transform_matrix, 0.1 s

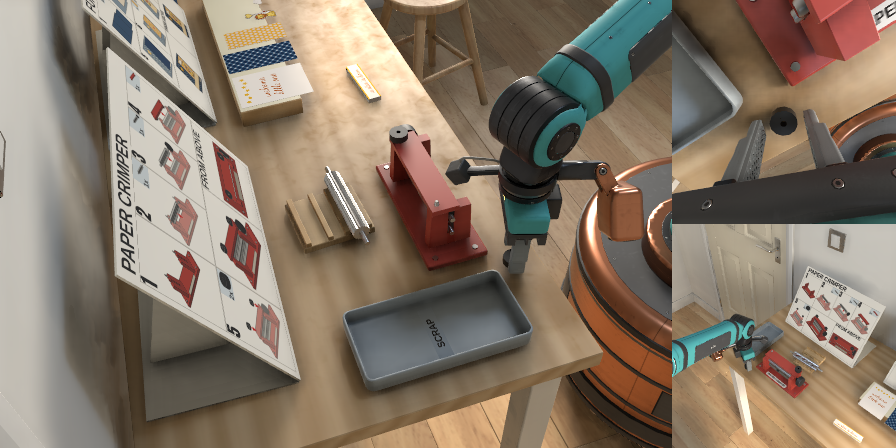R 626 72 26, 0 0 -100, -47 -88 0, 40. Camera 1067 576 765, -24 -65 -72, -91 42 -7
matrix: 0.885 -0.466 0.000 0.626 -0.466 -0.885 -0.004 0.072 0.002 0.003 -1.000 0.026; gripper: 0.040

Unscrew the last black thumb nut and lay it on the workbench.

matrix: 0.881 -0.473 -0.001 0.627 -0.473 -0.881 -0.004 0.070 0.001 0.004 -1.000 0.076
